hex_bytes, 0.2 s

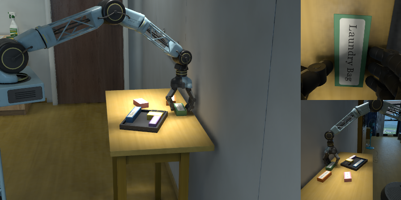R 164 742 2138, 0 100 -1, 99 0 10, 62, tips 0 -44 176, 30 40 179, 0 41 178, -30 40 179. Camera 780, 0 31 95, 100 0 0

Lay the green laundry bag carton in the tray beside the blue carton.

806802819800800800A708008168018007DE8018007E68018007DD801
